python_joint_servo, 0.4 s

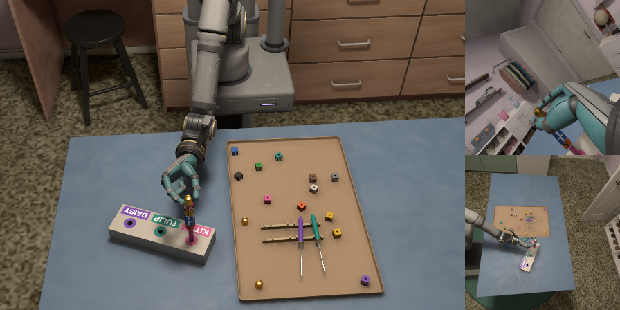R joints 7 34 -6 109 4 -51 89, 652 -118 1018, 93 36 -4, 36 -93 1, 9, tips 12 24 104, 13 55 105, 6 37 54. Torso joints 515. Base. Camera 1356 -87 1852, -70 6 -71, 8 100 0
arm.servo_j([0.128, 0.599, -0.111, 1.901, 0.076, -0.897, 1.560])
arm.gripper.move(0.009)
arm.move_thumb(0.012, 0.024, 0.104)
arm.move_index(0.013, 0.055, 0.105)
arm.move_middle(0.006, 0.037, 0.054)
torso.move(0.515)
base.move(0.000, 0.000, 0.000)

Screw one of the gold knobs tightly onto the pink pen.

arm.servo_j([0.463, 0.899, -0.110, 1.353, -1.189, -1.190, 2.388])
arm.gripper.move(0.007)
arm.move_thumb(0.013, 0.026, 0.105)
arm.move_index(0.013, 0.052, 0.105)
arm.move_middle(0.006, 0.036, 0.062)
